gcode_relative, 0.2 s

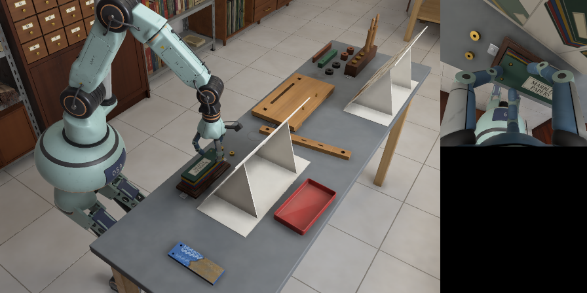R 413 46 77, 0 0 -100, -27 -96 0, 51, tips 0 -29 145, 32 16 146, -31 15 146. Base. Camera 812 -952 1004, -27 72 -64, 94 34 -1

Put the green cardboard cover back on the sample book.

G91 G1 X-0.1 Y1.4 Z0.6 A0.0 B0.0 C0.0 S36.0
